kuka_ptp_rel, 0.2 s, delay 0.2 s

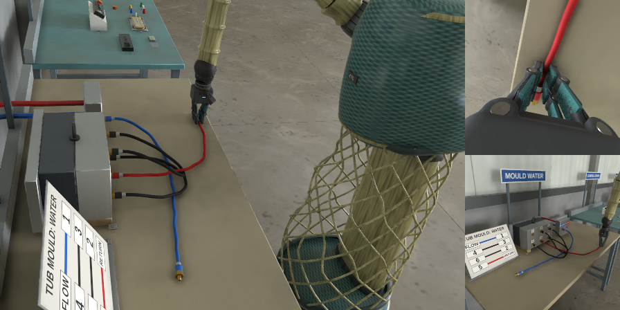R joints 121 17 -6 115 -70 -8 139, 603 -397 20, 2 -9 -100, 100 6 1, 12. Torso joints 768. Camera 1036 1191 925, -30 -78 -54, -95 28 12

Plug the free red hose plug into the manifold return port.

PTP_REL {A1 2.31, A2 1.17, A3 0.53, A4 1.11, A5 0.37, A6 -1.85, A7 -2.13}
GRIP(0.0)
